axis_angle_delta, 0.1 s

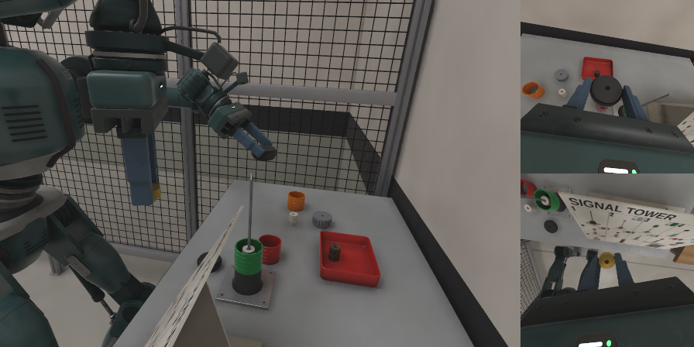R 484 -245 1084, 0 0 -100, 37 -93 -1, 27. L 552 110 1039, 81 -10 -58, -13 -99 -1, 55. Base. Camera 657 -506 1217, -16 92 -36, 98 19 5

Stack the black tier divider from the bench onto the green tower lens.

right position: 0.0 0.0 0.0; gripper: 0.0
left position: -0.2 -2.7 2.4; rotation: -0.12 -0.03 -0.99 4.2; gripper: 4.5
base: 0.0 0.0 0.0
